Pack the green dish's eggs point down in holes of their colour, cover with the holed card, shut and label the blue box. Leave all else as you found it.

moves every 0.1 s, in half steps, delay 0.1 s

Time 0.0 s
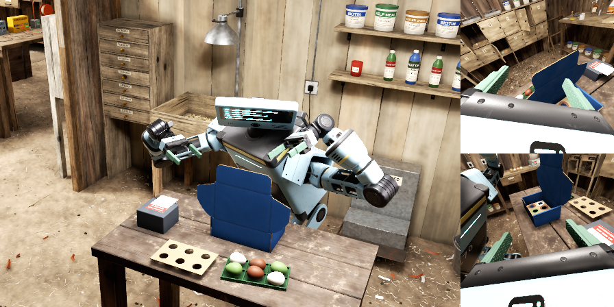C524 R468710707568532435433493426110e429748796 L549670635426529439453542578110e643703642

hold
R500496500 L500496500
R500488500e500488500 L501488502e503488503
R501476502e503476500 L501476502e504476505
R501464502e504466502 L501466502e507464505
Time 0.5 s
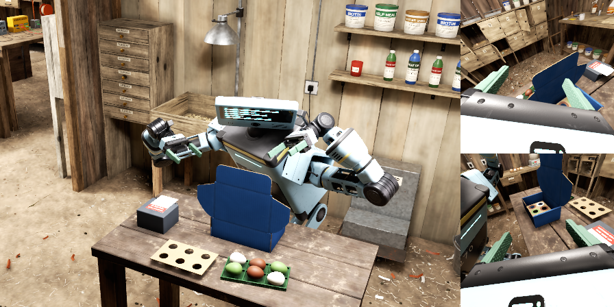C524 R468708707568532435433493426110e428747796 L549668635426529439453542578110e643702643

R500456500e504458499 L501456502e508454509
R500448500498500501500e502452496 L501446502498500501500e510446512
R500450500e502452496 L500450500e510448512
R500454500e503454500 L500456500e508454509
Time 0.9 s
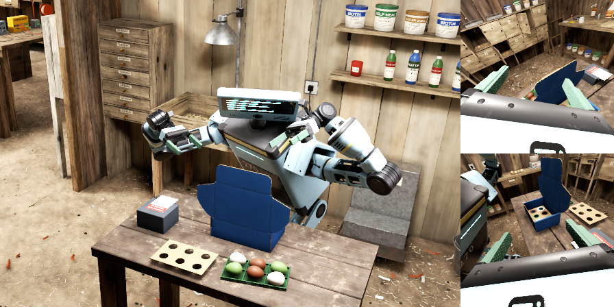C524 R469698707568532434433492426110e429738795 L550657635426528439453542577110e645692645

R500458500e504456502 L500458500e506456508
R500458500e504456502 L501456502e506454508
R501460502e504458502 L501460502e506456508
R501462502e504460502 L500464500e506460508
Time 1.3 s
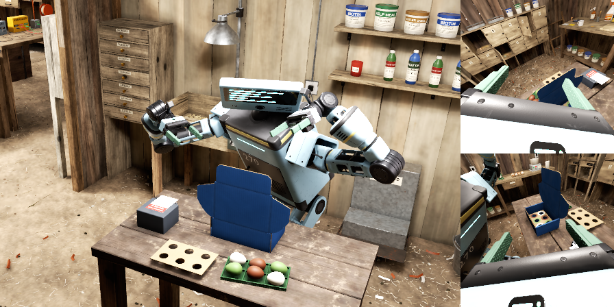C524 R469688707568532434433492426110e430728795 L550648635426528439453542577110e647682647

R500462500e504460502 L500462500e506460508
R500462500e504460502 L501462502e506458508
R500462500e507460502 L501462502e509460508
R500460500e507456502 L501460502e509456508
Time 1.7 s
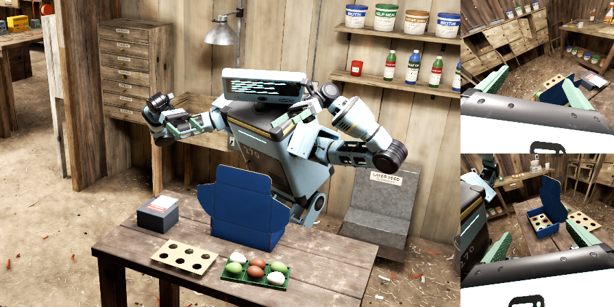C524 R469680707568532434433492426110e431719796 L550640636426528439453542577110e648673648

R500456500498500501500e507452505 L502458499498500501500e511452509
R501456502e508450506 L500456500e512450511
R501458502e511452507 L501458502e512450511
R500458500e511450507 L501460502e513448512
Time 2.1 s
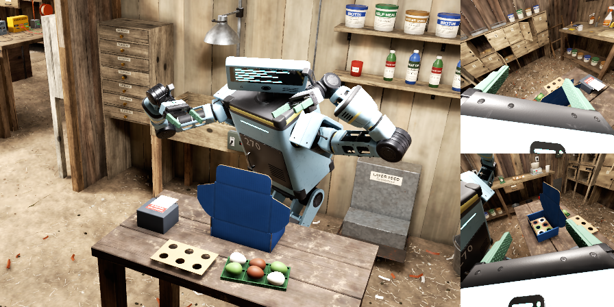C524 R469670707568532434433491426110e432709797 L550630636425527439452542577110e650663651

R502458499e512450505 L500458500e514444517
R499462498e514452507 L499460498e516442518
R499474498502500499500e516458510 L497470497502500499500e516446515
R497484497e519464513 L497482497e513454512
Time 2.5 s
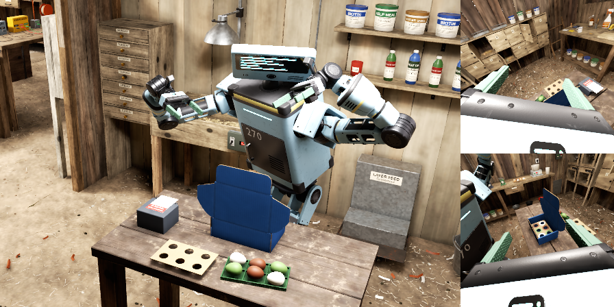C524 R469662707568532434433491426110e435699798 L550622636425527439452542577110e653651654

R497498497502500499500 L495498494502500499500
R497504497 L495504497502500499500
hold
hold
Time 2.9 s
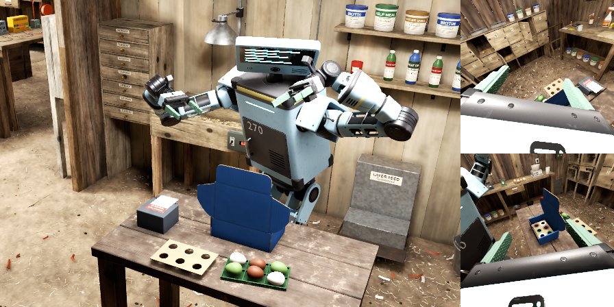C524 R468662706569532435433493426110e438695800 L549622634426529440453542578110e655645656

R503494503500500500500
L503498500
R500498500 B502502505
B506507516
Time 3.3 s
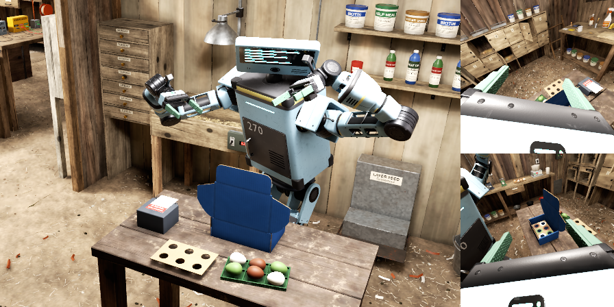C524 R468661707569532435433493426110e437695800 L549621635426529439453542578110e655645656

B512515532
B518522547
B522528559
B525532567
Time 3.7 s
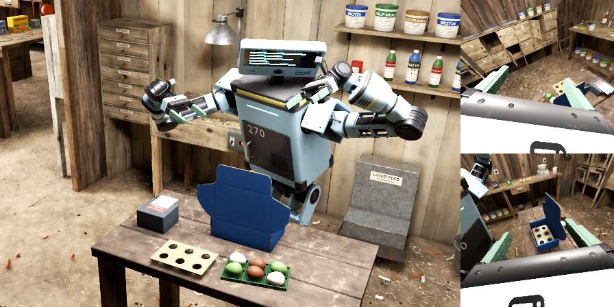C524 R475661688575532442441493419110e435695782 L564621625433529432445542572110e665645657

B526534571
B525533571
B523530565
B520526556
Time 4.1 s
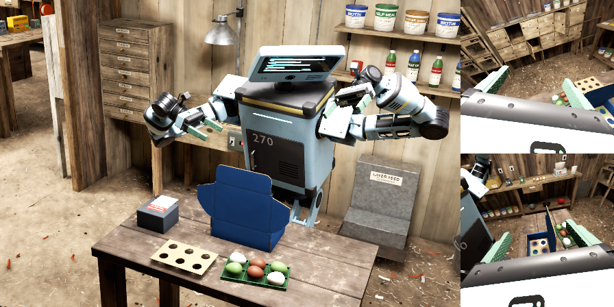C524 R496661653586532460459493409110e436695737 L595621610448529419431542559110e687645662

B516520543
B511513529
B505505513
hold
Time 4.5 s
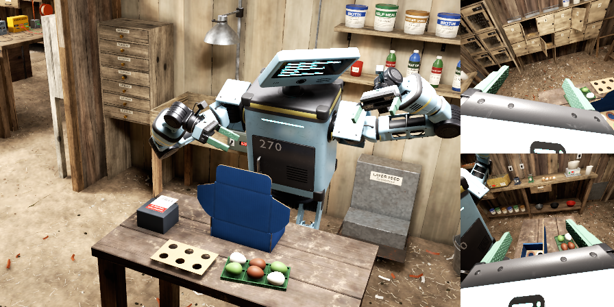C524 R510661635590532470470493405110e442695709 L614621604458529414425542551110e700645668

L495496507
hold
hold
hold
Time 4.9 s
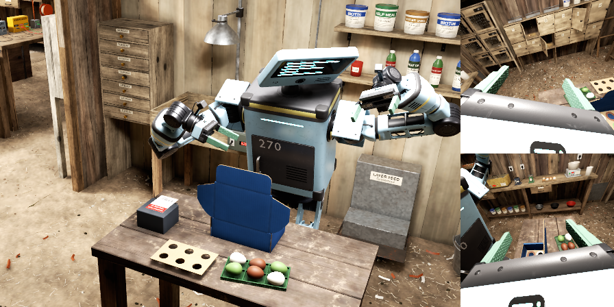C524 R509661637590532469470493405110e442695708 L613621605458529414425542551110e701644669

hold
hold
L488520495503506500460
L476546487506512500460
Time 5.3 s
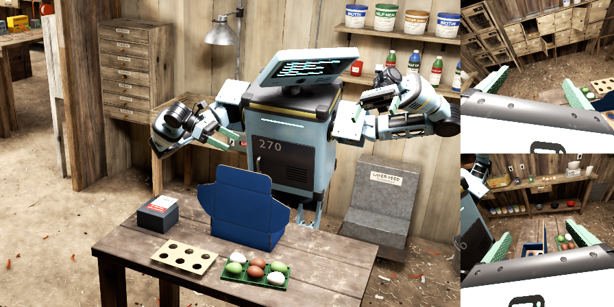C524 R510661636590532469470493405110e442695708 L613621605458529414425542551110e701645669

L459578477509520498460
L445600473513528497462
L440610472514530498500
L440610472514530498500
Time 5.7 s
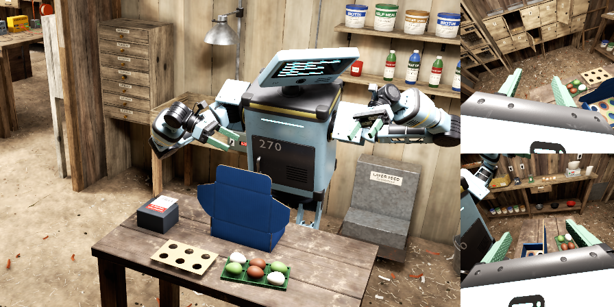C524 R510661636590532469470493405110e442695708 L603639600445536425435538566055e700652663

L440608472514530498500
L440610472514532498500
L444606474513530500500
L448602473513528500500
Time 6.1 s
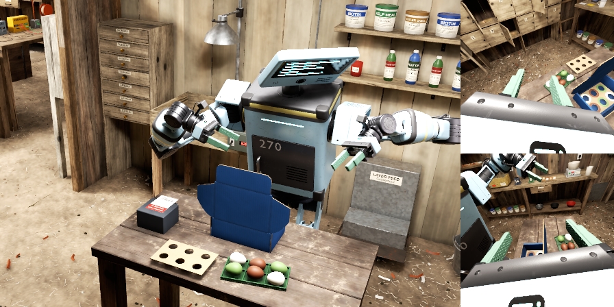C524 R510661636590532469470493405110e442695708 L590663594430544443453531582053e698651659

L454592476512526498500
L456582479512524498500
L459576480510522499500e456490445
L460574481509520498500e459512443
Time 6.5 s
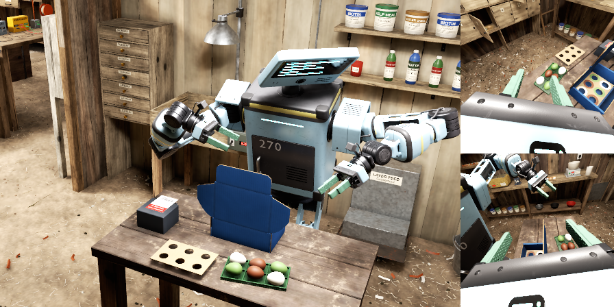C524 R510661636590532469470493405110e442695708 L580682589422549461469524592053e690641650

L463572481507520499500e462532443
L464570483507520499500e463544445
Re500502500 L463574481509520498500e460548447
L459580483510522499500e449548443
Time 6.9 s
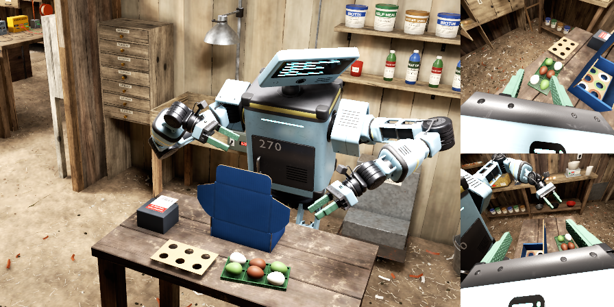C524 R510661636590532469470493405110e442695708 L572698585418552476483518597053e681646638

L458584481512524498500e442546444
L453594479512526498500e431548443
L451602476512528498500e408546439
L452600478512528498500e401546445
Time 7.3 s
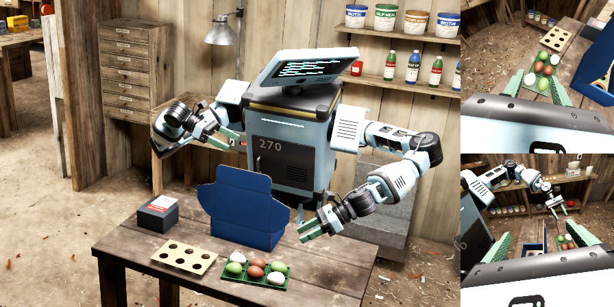C524 R510661636590532469470493405110e442694708 L562717580416554496502510600053e669656626

L455586478512526498500e396538455
L460582481512522498500e384520462
L471566485507516499500e389508471
L480536486503510500500e416498485
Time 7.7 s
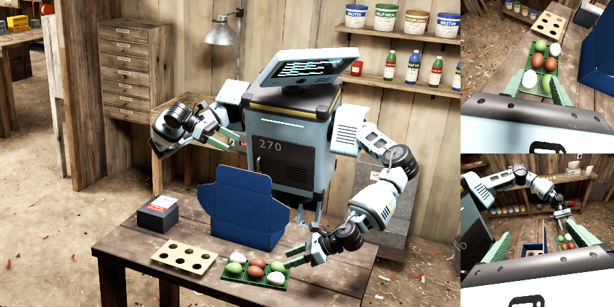C524 R510661636590532470470493405110e442695708 L553736576418555517520501598053e645664616

L491514492e458498494
L499506498
hold
hold
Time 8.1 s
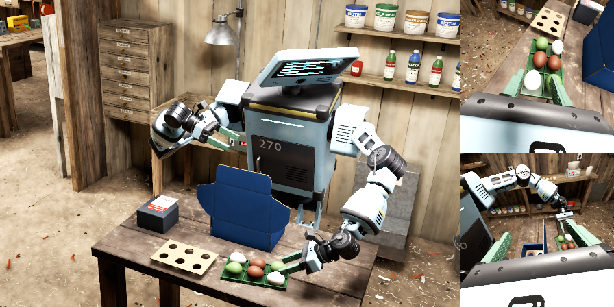C524 R510661636590532470470493405110e442695708 L551739575418554519523500597053e634664614

hold
L514492507503496500500
L534478516507490502500
L562460529511480504500
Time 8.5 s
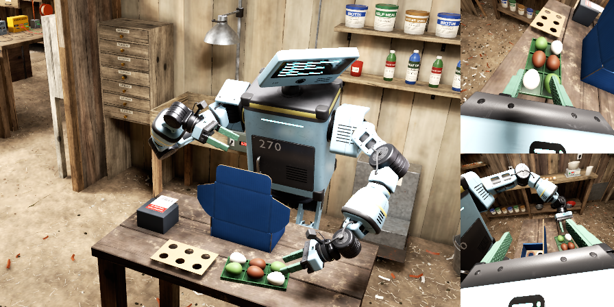C524 R509661636590532470470493405110e442695708 L553738576418554518521499598053e636663614

L582446543514474504500
L591440551515472505500
L591440551515472505500
L588442548517472504500
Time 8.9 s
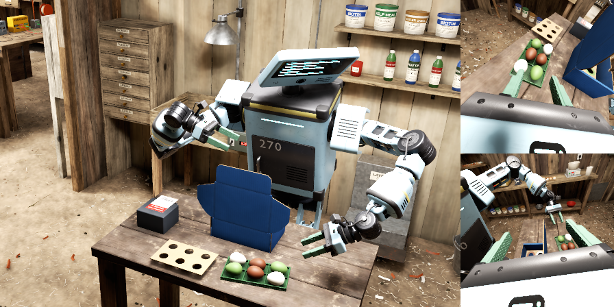C524 R510661636590532470470493405110e442695708 L571727585414550507502489599053e659654621

L584444546517472504500
L569456538514478504500
L553466528511484504500
L546470524508486503500
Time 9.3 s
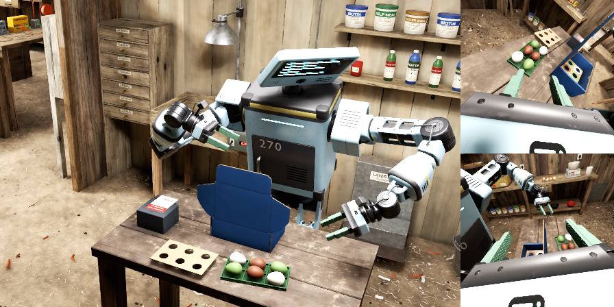C524 R510661636590532470470493405110e442695708 L587716594412546496484479596053e681648638

L545470522508486503500
L544470523508486503500e535482554
L544472523507486505500e524468550
L542470522506486508500e517460548
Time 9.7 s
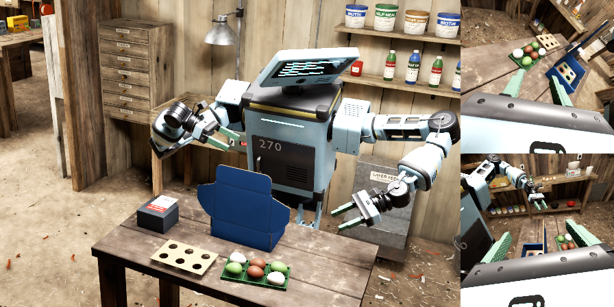C524 R510661636590532470470493405110e442695708 L596710599411544489475473593053e691646650

L523480509500486516500e525506539
L490498488487490534500e538598517
L461516476479496544500
L450522466477500541500e510688494
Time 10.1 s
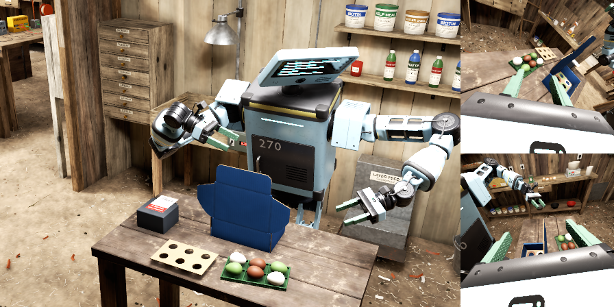C524 R510661637590532469470493405110e442695708 L598707599406527480473471592053e697650657

L445528466479504534500e485688492
L440524467480508525500e463660484
L437528469483514504500e450612469
L436544471487518488500e440578454
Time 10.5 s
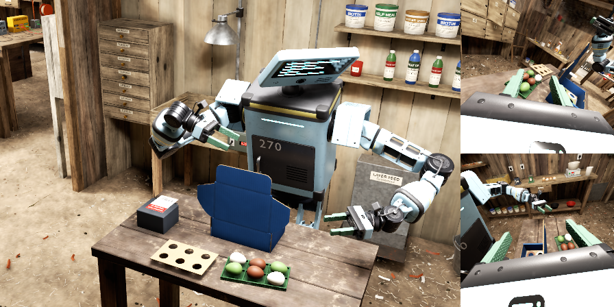C524 R510661636590532469470493405110e442694708 L586712592402503482482481597053e695688655

L432544466488522476500e429554442
L428550462488526468500e420534431
L424556460489528462500
L422558458488528461500
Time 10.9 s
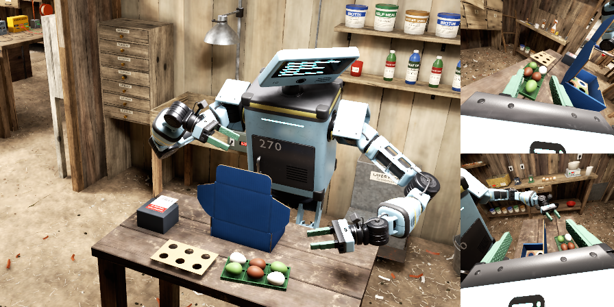C524 R510661636590532469470493405110e442694708 L571723585402520499497491600053e680701643

L424554457485528460500
L427556457485530460500
L439544465488524468500
L457532474493516477500
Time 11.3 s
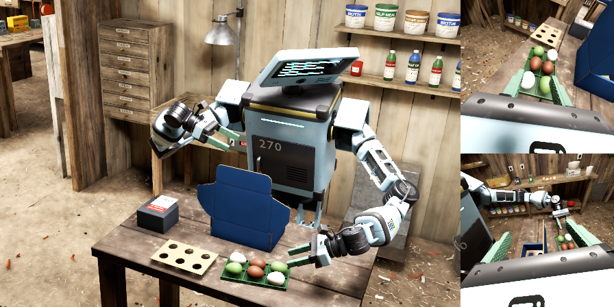C524 R510661636590532469470493405110e442695708 L555734576413547517518499598053e656701627

L480518486495508485500
L493506495
hold
hold
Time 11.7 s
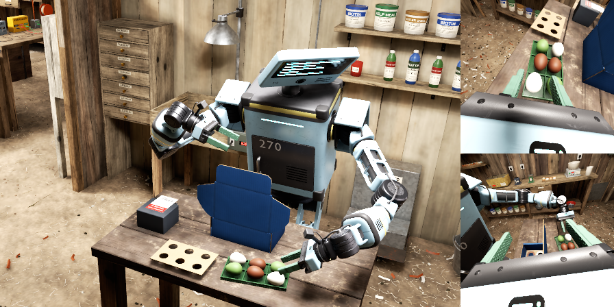C524 R510661636590532470470493405110e442695708 L551738574419555520523500597053e644699622

L493510501
L486522502
L482532500500498500500
L482538500
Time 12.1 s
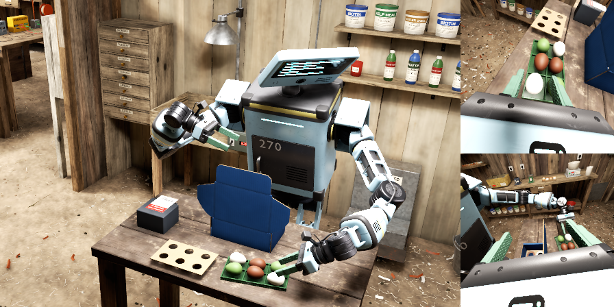C524 R510661636590532470470493405110e442695708 L549741574419555519523500597053e643701622

L486540502500498500500
L493536501
L497526500
L498516501498500501497
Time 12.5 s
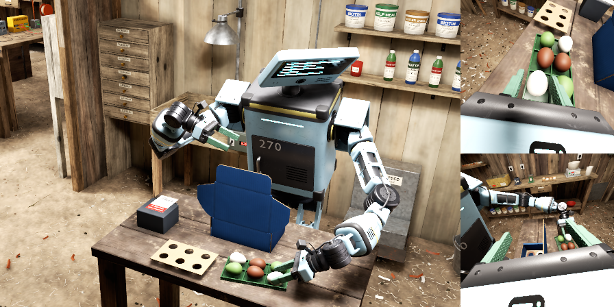C524 R510661636590532470470493405110e442695708 L546749574418555519522500598053e639704623

L498508501
L500504500500500500497
hold
L500500500500500500497
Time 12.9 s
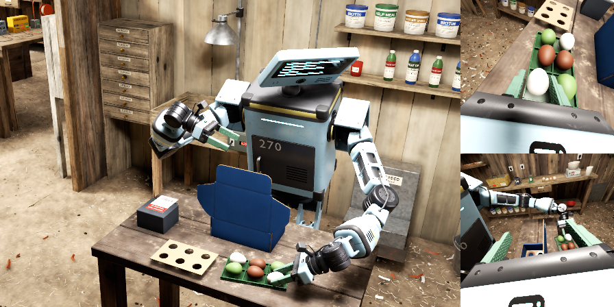C524 R510661636590532469470493405110e442695708 L546750574418554518522500598047e638705623

hold
L500500500500500500497
hold
L500500500500500500497
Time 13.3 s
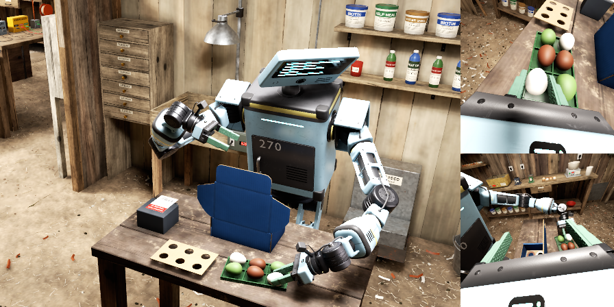C524 R510661636590532470470493405110e442695708 L546750574418554518522500598042e638705623

hold
L500492500500500500497
L500478500
R500500500 L503454503499502498497
L510436512496504495500
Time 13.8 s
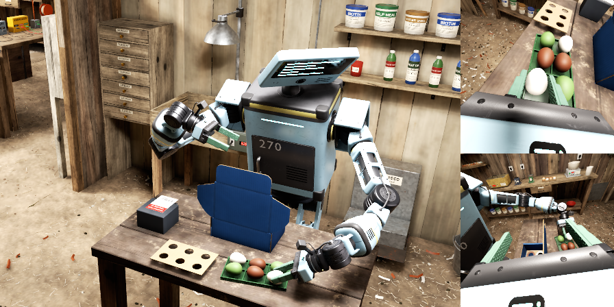C524 R510661636590532470470493405110e442695708 L546747574418554518522500598042e639704623

L530432532487510490500
L549442558477518483500
L565450576471526478500
L573456585467530473500
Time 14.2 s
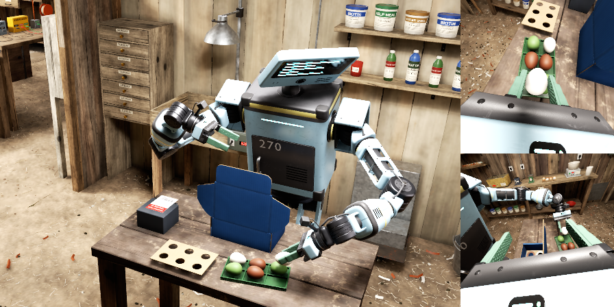C524 R510661636590532470470493405110e442695708 L553734583426564518532510594042e651696623

L574458587465530475500
L569460591465530477500e573446524
L553470602471534485500e562458526
L535480612478536493500
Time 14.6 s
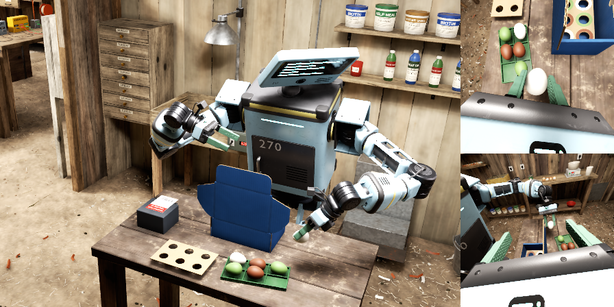C524 R510661636590532470470493405110e442695708 L568725602442580513554525580042e668685627

L515488616479538497500
L497496613477540498500
L462506598469542492500
L430512578462542483500
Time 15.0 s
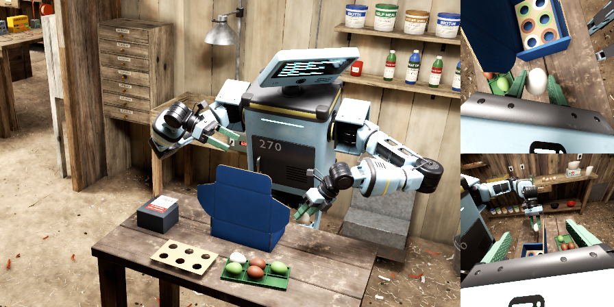C524 R510661636590532470470493405110e442695708 L570723626449585514574535557042e675682631

L411516565455542478500e358510429
L406516562452540478500
L406514559451540479500
L406514559452540478500
